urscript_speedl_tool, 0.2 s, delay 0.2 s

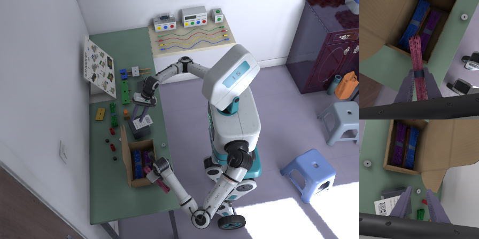R -317 1449 1038, -43 84 -34, -86 -50 -14, 40. L -197 1538 700, -20 96 18, 73 3 68, 25. Base. Camera 1673, -4 81 58, 100 5 0

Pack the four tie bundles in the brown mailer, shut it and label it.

speedl(in_tool([0.000, -0.001, -0.002, 0.00, 0.00, 0.00]), a=5) # right
rq_move(175) # right
speedl(in_tool([0.247, 0.028, 0.067, -0.13, 0.06, 0.94]), a=5) # left
rq_move(216) # left
set_base([0.000, 0.000, 0.00])
